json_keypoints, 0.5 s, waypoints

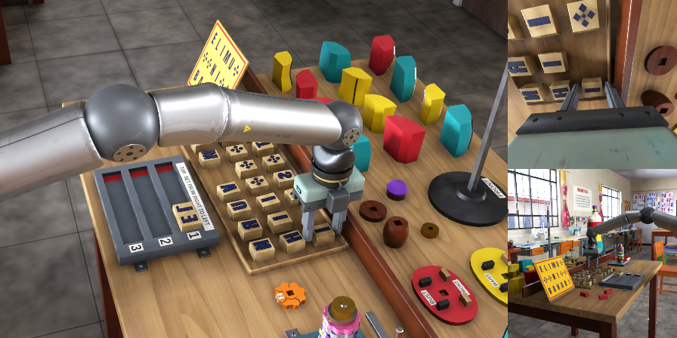R 737 -7 808, 0 -1 -100, 100 3 0, 47. Base. Camera 277 -789 1643, 30 73 -62, 94 -34 5
{"arm": {"points": [737.0, -6.4, 928.3, 703.8, -7.9, 808.3, 770.6, -6.1, 808.4]}, "base": [0.0, 0.0, 0.000]}

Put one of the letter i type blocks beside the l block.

{"arm": {"points": [736.9, -6.3, 928.6, 714.2, -7.5, 808.6, 760.0, -6.2, 808.7]}, "base": [0.1, 0.0, 0.000]}
